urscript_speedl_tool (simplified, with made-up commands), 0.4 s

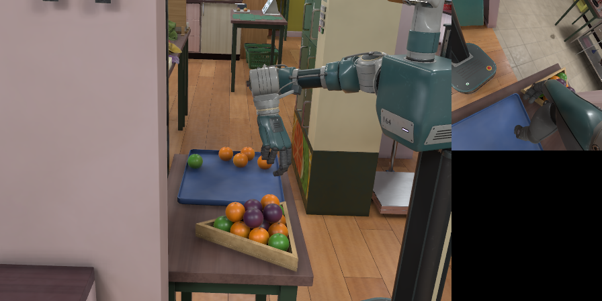R 143 535 1254, -15 95 27, 47 31 -82, 54, tips 15 12 124, 24 81 125, 6 81 125, -10 40 66, -22 40 59. Camera 1419, 1 37 93, 100 -3 0

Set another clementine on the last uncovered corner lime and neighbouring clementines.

speedl(in_tool([0.128, -0.181, 0.096, 0.00, 0.00, 0.00]), a=5)
rq_move(110)
set_thumb([0.000, 0.000, 0.000])
set_index([0.000, 0.000, 0.000])
set_middle([0.000, 0.000, 0.000])
set_ring([0.000, 0.000, 0.000])
set_little([0.000, 0.000, 0.000])
